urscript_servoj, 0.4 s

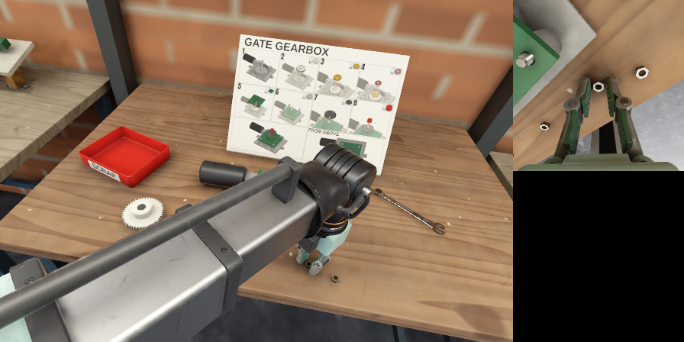R joints 8 84 96 96 0 -84 1, 693 -87 16, 0 0 -100, -16 -99 0, 20. Torso joints 682. Base. Camera 384 -172 512, 59 44 -68, 64 -76 6
servoj([0.1350, 1.4657, 0.096, 0.096, 0.0010, -1.4660, 0.0236])
rq_move(202)
set_torso([0.682])
set_base([0.000, 0.000, 0.0000])

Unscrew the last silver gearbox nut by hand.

servoj([0.1356, 1.4788, 0.096, 0.096, 0.0033, -1.4796, 0.0226])
rq_move(193)
set_base([0.000, 0.000, -0.0001])
